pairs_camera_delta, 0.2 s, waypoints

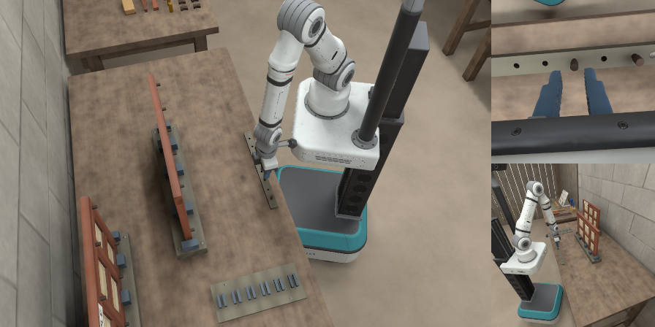R 69 28 1514, 0 56 83, 27 80 -54, 24. Base. Camera 1334, 0 -57 -82

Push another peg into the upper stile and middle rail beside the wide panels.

position x=+0 y=+3 z=+4 rotation rx=-0.8 ry=+0.2 rz=+0.1 | base forward=+1 left=+0 turn_left=+0.0
